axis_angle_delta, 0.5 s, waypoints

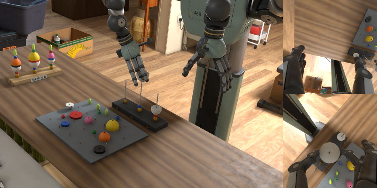R 384 -147 211, -25 42 -87, 85 53 2, 50, tips 0 -35 145, 23 86 140, 0 32 146, -23 90 139. L 527 190 346, 0 0 -100, 0 -100 0, 126, tips 0 76 145, 23 -74 147, 0 -74 147, -23 -74 147. Base. Camera 1559 603 844, -75 -47 -46, -57 82 8

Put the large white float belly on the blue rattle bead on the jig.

right position: -0.1 0.0 -2.5; rotation: 0.96 -0.09 -0.25 0.1; gripper: 3.5; thumb: 0.0 0.5 -0.1; index: 0.0 0.0 0.0; middle: 0.0 -0.7 -0.1; ring: 0.0 0.4 -0.2
left position: 0.0 0.0 0.0
base: 0.0 0.0 0.0
